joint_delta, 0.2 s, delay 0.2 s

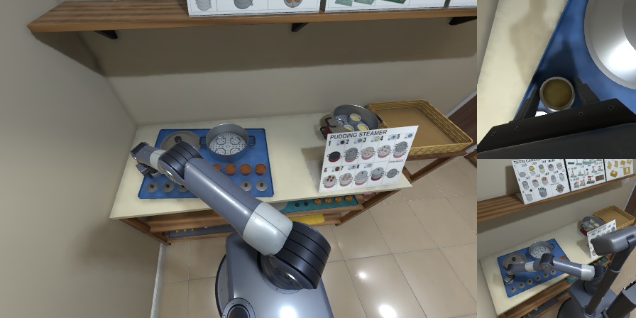R joints -49 85 31 -4 47 13, 542 530 808, 24 18 -95, 61 -79 0, 70. Torso joints 577. Base. Head -6 54. Camera 14 148 1592, 58 -6 -81, -10 -99 0

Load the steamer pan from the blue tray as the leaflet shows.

R499501500500500500460 B500500500 E500500
